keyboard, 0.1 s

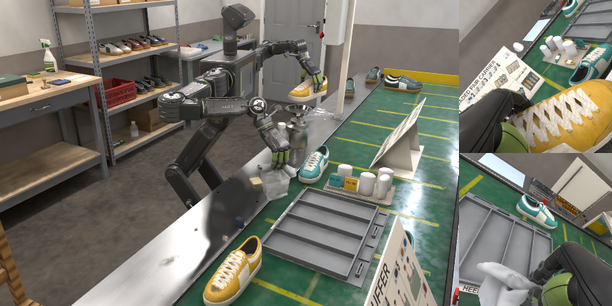R 172 617 1193, 1 100 1, 68 0 -73, 0, tips 13 39 124, 21 50 126, 6 52 126, -12 47 122, -28 49 109. L 400 527 1868, 1 100 0, -61 0 80, 74, tips 15 0 124, 21 -89 125, 4 -88 126, -12 -89 122, -27 -88 109. Base. Camera 837, -1 43 90, 100 1 0

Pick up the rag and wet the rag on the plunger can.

L> x15 B 7 -15 -2.3
